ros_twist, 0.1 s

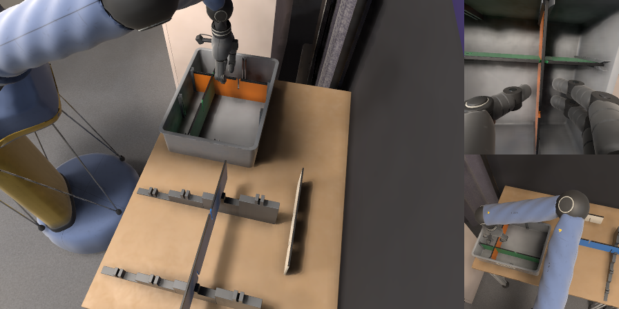R 721 -258 120, 6 6 -100, 65 76 8, 31, tips 0 -28 176, 15 26 178, -15 26 177. Base. Camera 362 -1062 928, 23 50 -83, 89 -45 -2

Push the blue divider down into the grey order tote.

twist: {linear: {x: -0.013, y: -0.019, z: 0.198}, angular: {x: -0.07, y: 0.00, z: -0.17}}
gripper: {position: 0.035}
thumb: {thumb_x: 0.000, thumb_y: -0.002, thumb_z: 0.011}
index: {index_x: 0.000, index_y: 0.000, index_z: 0.000}
middle: {middle_x: 0.000, middle_y: 0.000, middle_z: 0.000}
cmd_vel: {linear: {x: 0.000, y: 0.000}, angular: {z: 0.00}}
